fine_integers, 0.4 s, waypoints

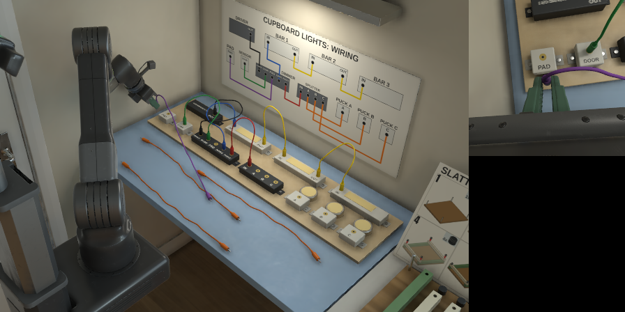R 599 455 109, 53 -5 -85, -9 -100 0, 11. Camera -469 -955 1233, 57 54 -61, 69 -72 1
59913,45548,10863,29949,-1346,8599,1144

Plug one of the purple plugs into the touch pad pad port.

65295,45801,8043,29921,-431,9376,0
